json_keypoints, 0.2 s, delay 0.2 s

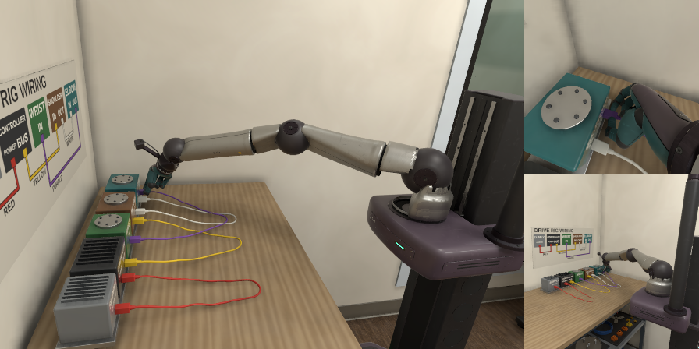R 754 -454 856, 46 5 -88, -1 -100 -6, 3, tips 15 33 106, 18 59 109, 6 44 64, -9 41 57, -20 38 54. Base. Camera 651 678 1380, -24 -90 -37, -97 23 7
{"arm": {"points": [698.6, -459.4, 962.4, 754.5, -441.9, 857.1, 754.2, -465.2, 855.6], "thumb": [14.7, 33.2, 106.5], "index": [18.3, 59.4, 109.3], "middle": [6.3, 43.8, 64.1], "ring": [-9.4, 40.9, 57.4], "little": [-20.3, 38.1, 54.3]}, "base": [0.0, 0.0, 0.000]}

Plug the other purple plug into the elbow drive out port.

{"arm": {"points": [707.4, -455.0, 962.0, 763.3, -438.5, 856.7, 763.2, -458.4, 855.4], "thumb": [20.3, 55.5, 92.7], "index": [23.5, 34.8, 90.9], "middle": [6.3, 43.8, 64.5], "ring": [-9.5, 41.0, 56.9], "little": [-19.9, 38.5, 54.3]}}
